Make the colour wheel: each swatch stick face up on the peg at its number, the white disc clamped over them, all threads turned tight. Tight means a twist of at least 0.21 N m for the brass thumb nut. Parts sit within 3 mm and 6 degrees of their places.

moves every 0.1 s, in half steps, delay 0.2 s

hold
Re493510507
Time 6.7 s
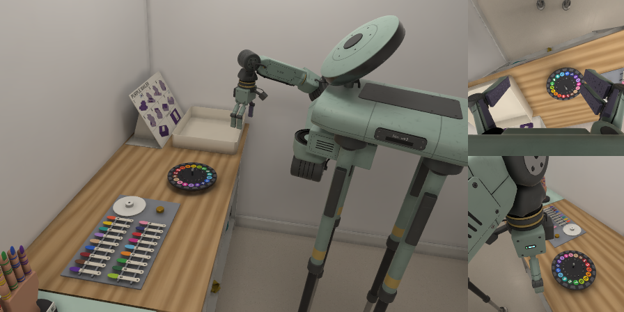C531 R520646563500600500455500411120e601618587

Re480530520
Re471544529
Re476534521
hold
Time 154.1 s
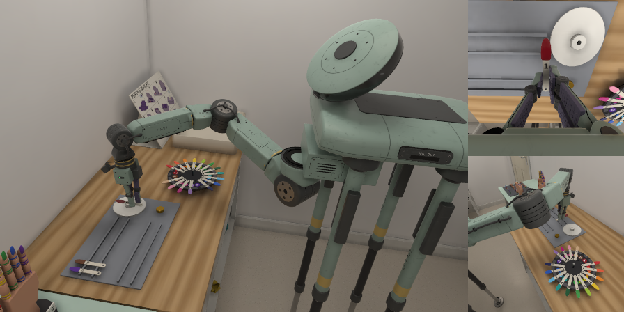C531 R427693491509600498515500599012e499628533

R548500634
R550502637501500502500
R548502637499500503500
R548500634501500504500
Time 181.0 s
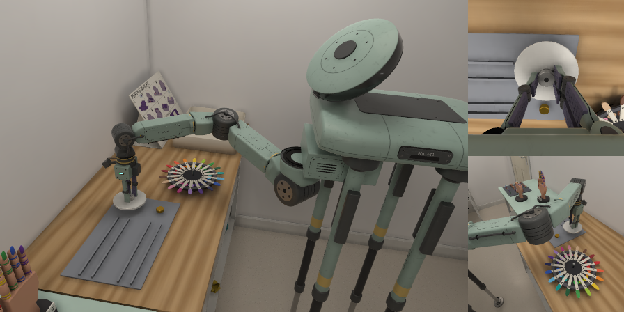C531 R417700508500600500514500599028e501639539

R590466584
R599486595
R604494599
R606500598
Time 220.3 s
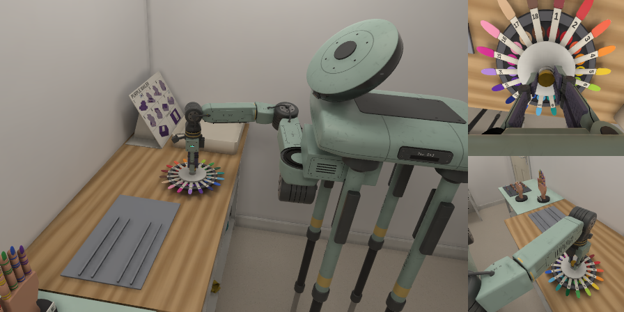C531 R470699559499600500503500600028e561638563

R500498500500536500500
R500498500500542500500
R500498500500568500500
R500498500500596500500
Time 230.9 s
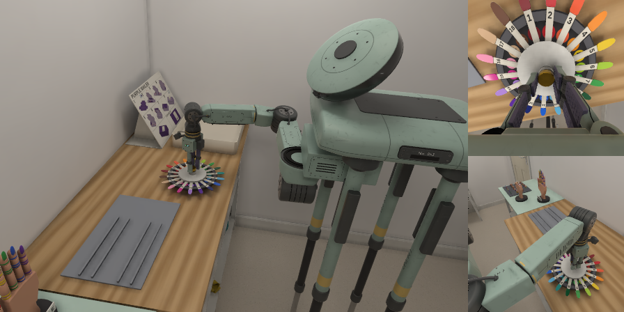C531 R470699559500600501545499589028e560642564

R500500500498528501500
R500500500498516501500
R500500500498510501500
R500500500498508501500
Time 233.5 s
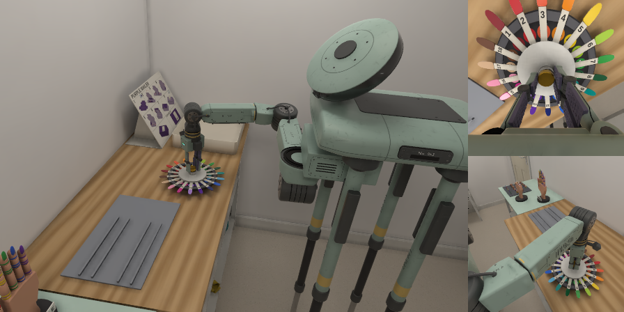C531 R470699559500600501578499562032e560639563

hold
R500490500500500500523
R500476500
R500454500
R502440499
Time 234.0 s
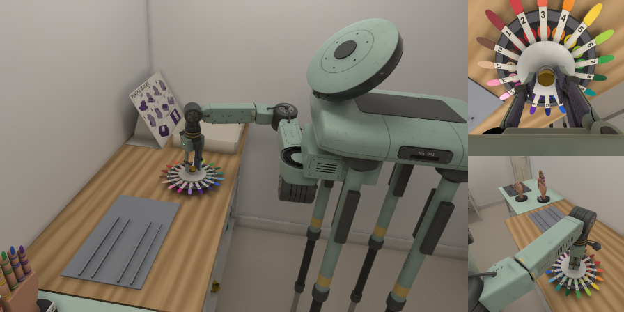C531 R470699559500600501578499563038e560639563

R510432501
R521432498
R543430496498500501500
R559434492
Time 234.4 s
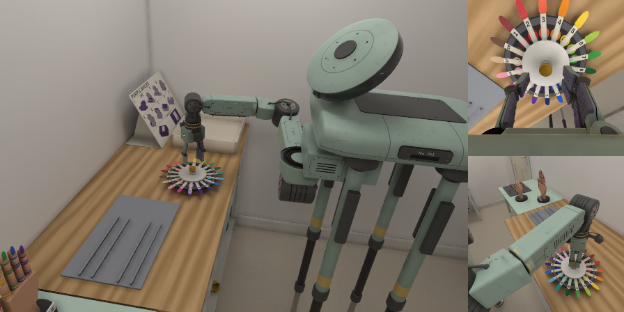C531 R471687559500600501578499563060e561634562

R565448493
R559464492
R542482494
R523494499
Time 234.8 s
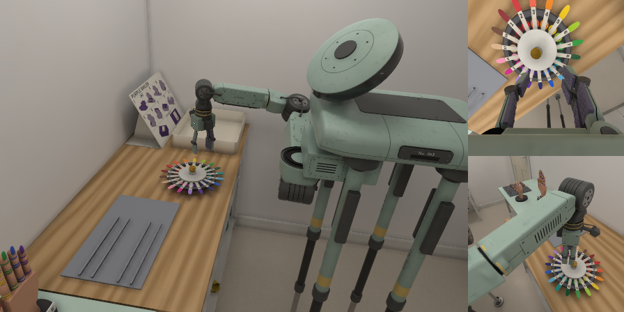C531 R480675558499600501578500563060e571628559

hold
R502502499
hold
R500500500
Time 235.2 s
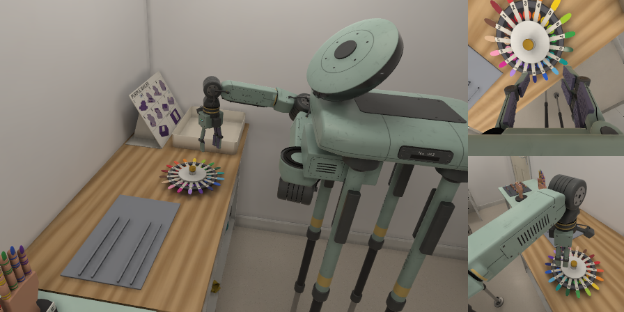C531 R487671557499600500578500563060e577627558

hold
hold
hold
hold
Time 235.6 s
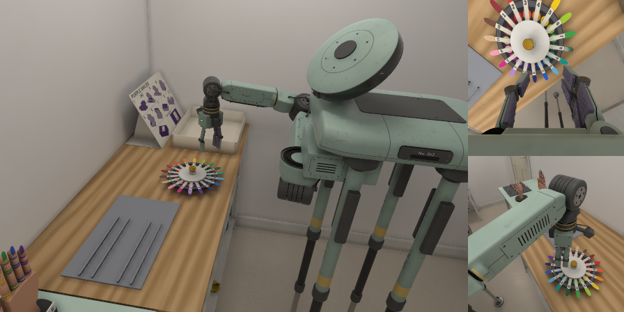C531 R487672557500600500578500563060e576627558

hold
hold
hold
hold
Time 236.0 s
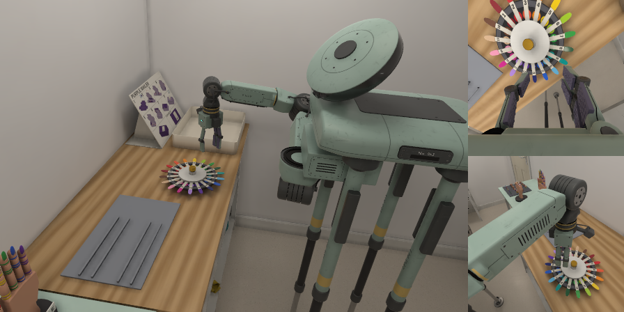C531 R487672557500600500578500563060e576627558

done
